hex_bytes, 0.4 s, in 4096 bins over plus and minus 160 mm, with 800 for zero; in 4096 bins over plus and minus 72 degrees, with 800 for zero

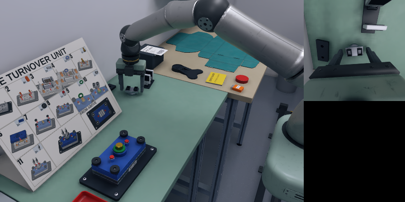R -75 581 993, 0 100 0, 99 0 -17, 74. Base. Camera 1467, 1 54 84, 100 -1 0

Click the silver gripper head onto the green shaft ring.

8007FD813800800800B0F800800800
